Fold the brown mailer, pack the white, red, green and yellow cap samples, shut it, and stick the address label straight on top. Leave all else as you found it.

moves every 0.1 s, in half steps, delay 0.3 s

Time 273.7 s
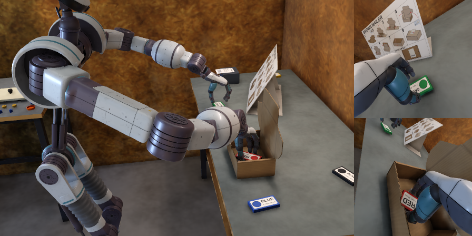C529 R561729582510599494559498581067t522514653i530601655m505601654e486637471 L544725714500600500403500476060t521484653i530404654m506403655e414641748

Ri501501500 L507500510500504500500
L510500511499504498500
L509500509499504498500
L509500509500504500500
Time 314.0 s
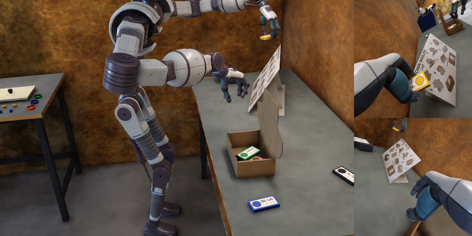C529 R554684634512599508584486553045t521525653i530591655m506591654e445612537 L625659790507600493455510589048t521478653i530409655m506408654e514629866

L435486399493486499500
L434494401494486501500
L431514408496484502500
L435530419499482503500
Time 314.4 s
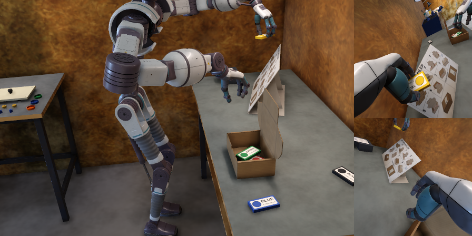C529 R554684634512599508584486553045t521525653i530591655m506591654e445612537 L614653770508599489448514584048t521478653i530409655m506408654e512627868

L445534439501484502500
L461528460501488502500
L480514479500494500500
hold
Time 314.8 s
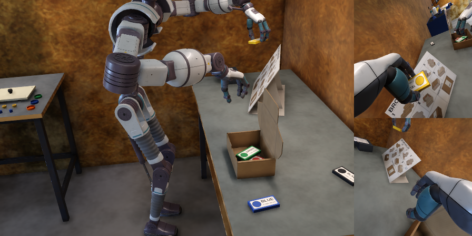C529 R554684634512599508584486553045t521525653i530591655m506591654e445612537 L600655751509599488438515577048t521478653i530409655m506408654e513628867

hold
hold
hold
B500499500
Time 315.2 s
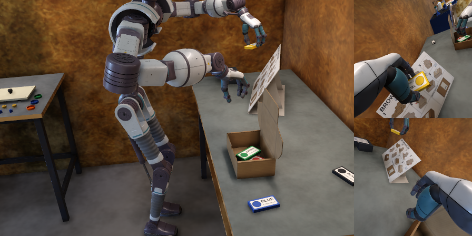C529 R554683634512599508584486553045t521525653i530591655m506591654e445612537 L595658746510599489434514573048t521478653i530409655m506408654e513630866

B499497501
B498494501
B497491502
B496488502
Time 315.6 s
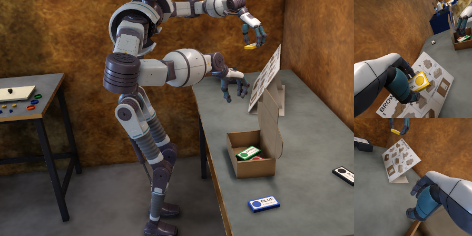C529 R554684634512599508584486553045t521525653i530591655m506591654e445612537 L595658746509599489434514574048t521478653i530409655m506408654e513630866

B495485503
B495483504
B494480505
B494478505
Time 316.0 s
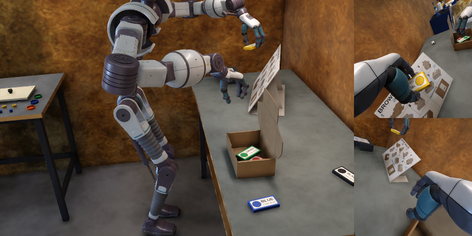C529 R553684631512599508583486554045t521525653i530591655m506591654e445612534 L593658743509599489433515573048t521478653i530409655m506408654e511630864

B493476505
B492474505
B491472506
B491469507
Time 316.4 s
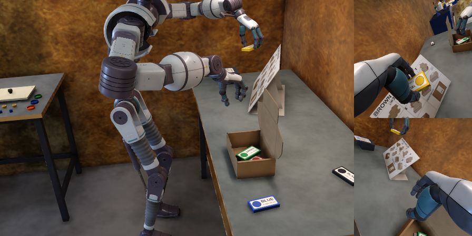C529 R551684625511599508583486555045t521525653i530591655m506591654e444612527 L589658737510599489433515572048t521478653i530409655m506408654e506630857

B490467507
B490466507
B489464507
B489463508
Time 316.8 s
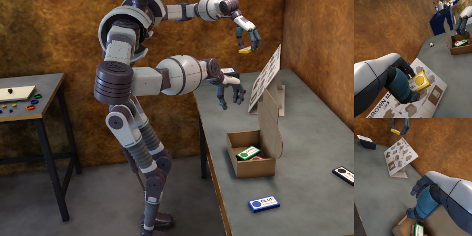C529 R547683616511599508582486556045t521525653i530591655m506591654e442612517 L584658729510599489431515571048t521478653i530409655m506408654e499630848

B488461509
Lt502486498i499509498m500506498 B488460509
B487459509
B487458509
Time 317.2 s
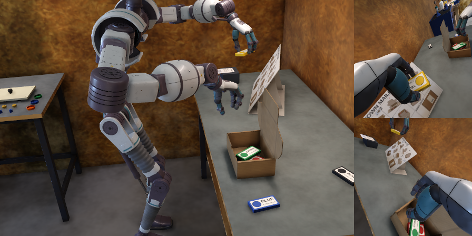C529 R543684604511599509580486558045t521525653i530591655m506591654e440612503 L577658718510599490430514570048t521478653i530409655m506408654e490630835

B487457509
B487456509
B487456509
B487456509
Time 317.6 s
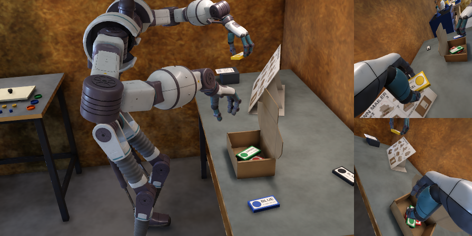C529 R538684591511599509579486560045t521525653i530591655m506591654e438612488 L570658706510599490428515568048t522478653i529409655m505409654e480630821

B487456510
B487456510
B487457510
B487457509
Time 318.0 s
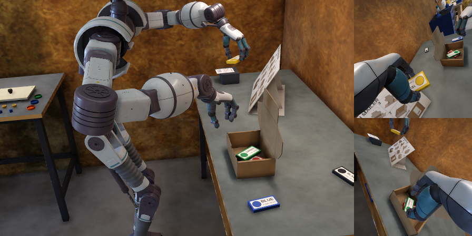C529 R534684576511599509577486562045t521525653i530591655m506591654e436612471 L562658692511599490426514566048t522478653i529409655m505409654e469630805

B487458509
B487458509
Lt500486498m501504499 B488459508
B488460508
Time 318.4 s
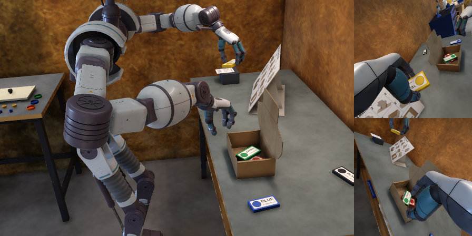C529 R530684562510599509576486564045t521525653i530591655m506591654e435612454 L555658679511599490425515564048t522478653i529409655m505409654e459630789

B489462508
B489463508
B489464508
B490466507
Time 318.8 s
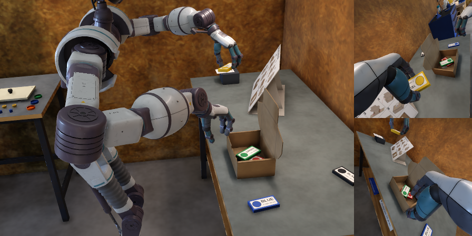C529 R526684549510599510574486565045t521525653i530591655m506591654e434612438 L549658666511599491423514562048t522478653i529409655m506409654e451630774

B490468507
B491470506
B491472506
B492474506
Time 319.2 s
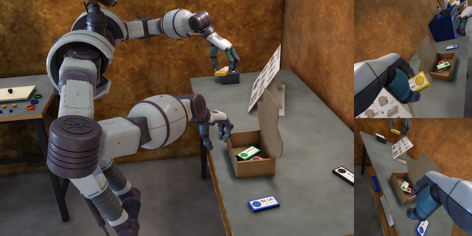C529 R524684537510599510573486567045t521525653i530591655m506591654e434612424 L544658654511599491422514561048t522478653i529409655m506409654e443630760

B493477505
B494479505
B495482504
B495484504
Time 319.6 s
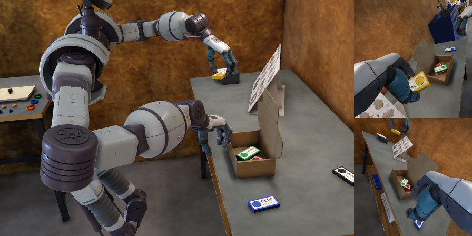C529 R522684528510599510572486568045t521525653i530591655m506591654e434612413 L540658646511599491421514559048t522478653i529409655m506409654e437630749

B496486503
B496489502
Lt499486498m500505499 B497492501
B498495501
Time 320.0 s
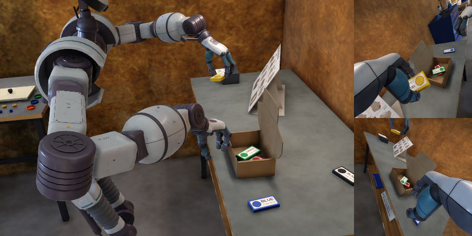C529 R521684522510599510571486569045t521525653i530591655m506591654e434612406 L538658640511599491420514558048t522478653i529409655m506409654e433630742

hold
hold
hold
hold
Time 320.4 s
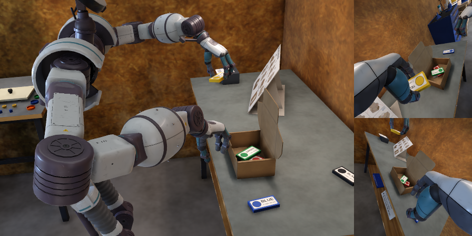C529 R520683520510599510571486569045t521525653i530591655m506591654e434612403 L537658637512599491420514558048t521478653i529409655m506409654e432630738

hold
hold
L510518477501502502500
L522538452502504504500
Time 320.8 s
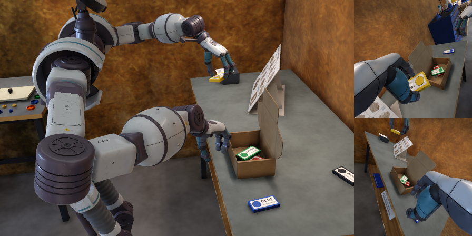C529 R520684520510599510571486569045t521525653i530591655m506591654e434612403 L537658638511599491420514558048t521478653i529409655m506409654e432630738

L533560426505506504500
L542568417505508504500
L542572408505508504500
L540570409505508504500
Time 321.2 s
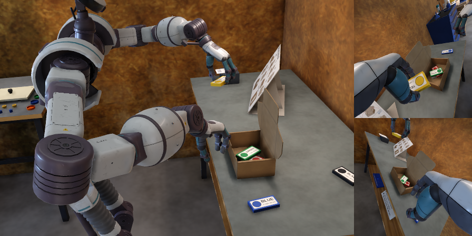C529 R520683520510599510571486569045t521525653i530591655m506591654e434612403 L539663632510599492421513560048t521478653i529409655m506409654e436634736

L537570408504508503500
L538570410504508503500t502486498e575548433
L540572409505508504500
L543570410505508504500
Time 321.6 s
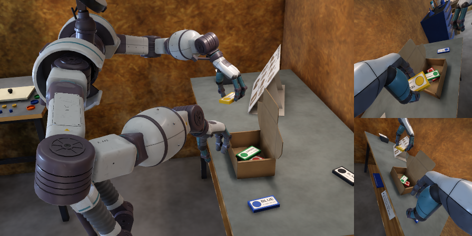C529 R520684520510599510571486569045t521525653i530591655m506591654e434612403 L547677614506600495424508564048t521478653i529409655m506409654e454647724

L542574408505508504500
L539574411504508503500
L532576424503508501500
L526580441503506501500
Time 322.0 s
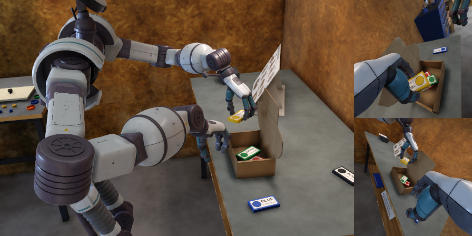C529 R520684520510599510571486569045t521525653i530591655m506591654e434612403 L555691596502600497428503569048t521478653i529409655m506409654e469656710

L514586467
L506584486e492530481
L500576500
L499562503
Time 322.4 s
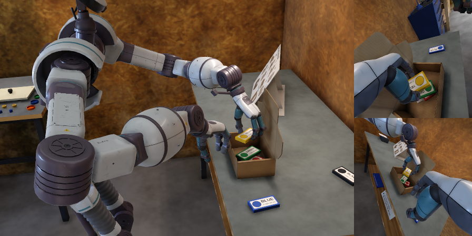C529 R520684520510599510571486569045t521525653i530591655m506591654e434612403 L561707582499600500431500572048t521478653i529409655m506409654e478664695

L499548503
L500534500t500489499i500506499m500504499
L502520499t500496500i500502500m500501500
L500508500t500501500i500499500m500499500
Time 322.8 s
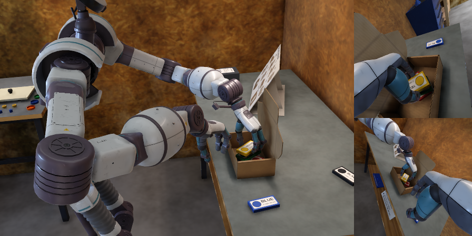C529 R520684520510599510571486569045t521525653i530591655m506591654e434611403 L561721581500600500431500572048t521478653i529409655m506409654e476670692

hold
Li500499500m500499500
Lt500501500i500499500m500499500
Lt500503500i500497500m500497500
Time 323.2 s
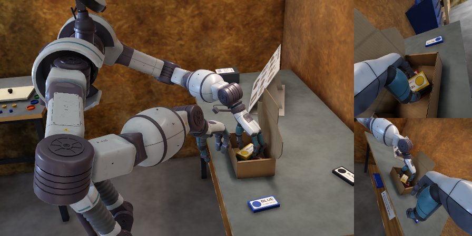C529 R520684520510599510571486569045t521525653i530591655m506591654e434611403 L561724581500600500431500572051t521480653i529408655m506408654e475672691

Lt500506500i500492500m500493500
Lt500506500i500492500m500493500
Lt500503500
hold
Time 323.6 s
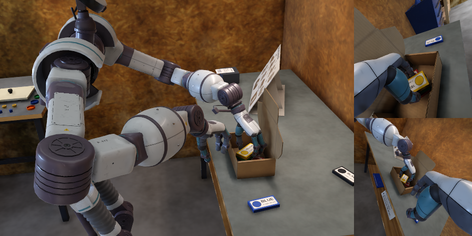C529 R520684520510599510571486569045t521525653i530591655m506591654e434611403 L561725581500600500431500572056t521482653i529406655m506406654e475672692

Lm500499500
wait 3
R509472500507506505500 L500470500t500501500i500498500m500498500
R518444500515510510500 L500436500500502500500t500498500i500502500m500502500
R530414500521516514500 L501402502502506499500t500495500i500505500m500505500
R538408500525518516500 L494398506502512499500i500505500m500505500
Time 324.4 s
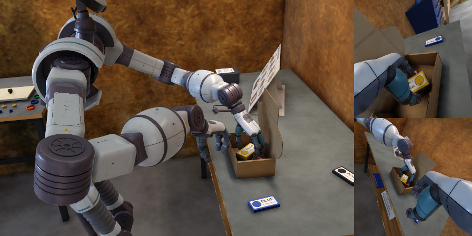C529 R520684520510599510571486569045t521525653i530591655m506591654e434611403 L561725581500600500431500572066t521486653i529399655m506399654e475672692

R560412502527520517500 L488414515504524498500t500495500i500505500m500505500
R582430504528520519500 L482440530505532497500t500496500i500505500m500504500
R600458510525520518500 L478470561504532498500t500496500e480458551
R612480511522518516500 L475492590501526497500t500498500m500501500e453466570
